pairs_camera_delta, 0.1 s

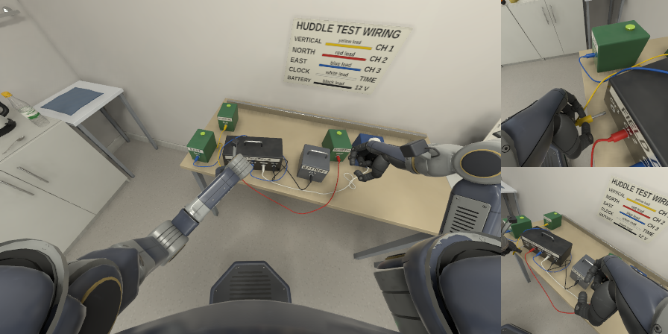R 292 9 479, -34 55 76, -2 -81 58, 9, tips 18 30 106, 18 64 108, 6 43 74, -10 40 66, -21 39 60. L -90 34 775, 27 18 95, 96 -9 -26, 2, tips 18 -34 106, 18 -57 108, 7 -45 62, -10 -43 56, -22 -42 50. Base. Camera 699, 0 -58 -81

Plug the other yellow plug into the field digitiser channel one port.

R: position x=+0 y=+0 z=+0 grip=+1 thumb thumb_x=+0 thumb_y=+0 thumb_z=+0 index index_x=+0 index_y=+0 index_z=-1 middle middle_x=+0 middle_y=+0 middle_z=+0 ring ring_x=+0 ring_y=+0 ring_z=+0 little little_x=+0 little_y=+0 little_z=+0 | L: position x=-2 y=+0 z=+7 rotation rx=-1.1 ry=-0.9 rz=+0.6 grip=-2 thumb thumb_x=+1 thumb_y=-7 thumb_z=-4 index index_x=+1 index_y=+7 index_z=-4 middle middle_x=+0 middle_y=+0 middle_z=+0 ring ring_x=+0 ring_y=+1 ring_z=+0 little little_x=+0 little_y=+0 little_z=+0 | base forward=+0 left=+0 turn_left=+0.0
